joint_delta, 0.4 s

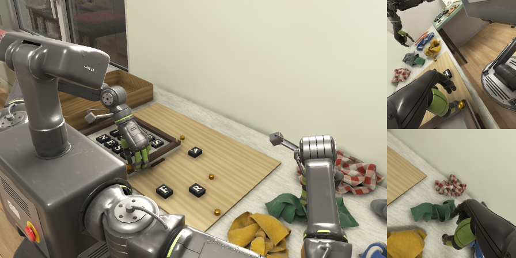R joints 93 78 -76 108 -103 75 -148, 479 -385 158, 0 0 -100, 100 -2 0, 29, tips 15 16 124, 15 77 126, 6 43 74, -10 40 66, -22 39 59. L joints 102 61 -102 131 108 -52 -26, 314 119 70, 1 3 -100, 0 100 3, 24, tips 15 -27 124, 24 -66 125, 7 -66 125, -10 -41 66, -22 -39 60. Torso joints 300. Base. Camera -211 -552 724, 66 54 -52, 66 -75 5

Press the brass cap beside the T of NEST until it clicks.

R501500500499501501499501t500500500i500499500m500500500r500500500l500500500 L505462502507450533612505t500503501i500497500m500498500l500500500 B500500500
